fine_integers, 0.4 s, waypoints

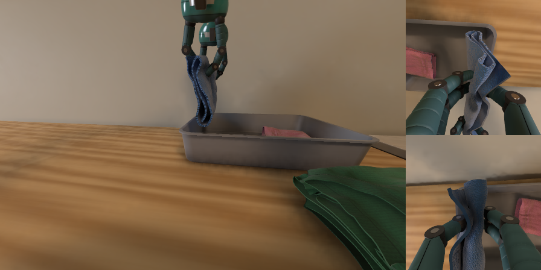R 728 -133 237, 34 -11 -93, -30 -95 0, 2, tips 0 -10 146, 12 9 148, -12 9 148. L 560 -77 232, 34 -10 -94, 30 95 1, 3, tips 0 14 146, 12 -7 148, -12 -6 147. Base. Head -9 17. Camera 191 -14 180, 94 -14 -30, -15 -99 0
72828,-13304,23712,30011,-4621,5601,155,0,-990,14641,1151,870,14808,-1152,880,14764,56026,-7720,23183,4212,27504,-631,303,0,1377,14612,1152,-689,14753,-1151,-583,14748,0,0,0,-1485,3015

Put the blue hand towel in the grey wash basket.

73126,-13436,22693,30012,-4585,5639,0,0,529,13920,1152,-446,14242,-1151,-341,14217,56303,-7935,22183,4191,27484,-643,0,0,-246,13909,1151,536,14212,-1151,705,14160,5,-16,0,-1475,3030
